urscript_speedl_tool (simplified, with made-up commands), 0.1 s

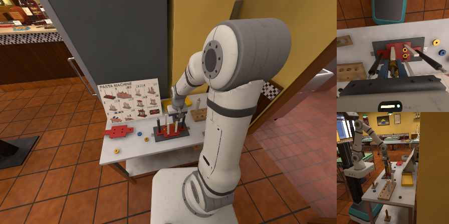R 51 571 439, -1 100 0, -98 -1 -21, 22. Base. Camera 721, 0 75 66, 100 0 0

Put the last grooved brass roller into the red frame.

speedl(in_tool([0.002, 0.004, 0.013, 0.00, 0.00, 0.00]), a=5)
rq_move(224)
set_base([0.000, 0.000, 0.00])
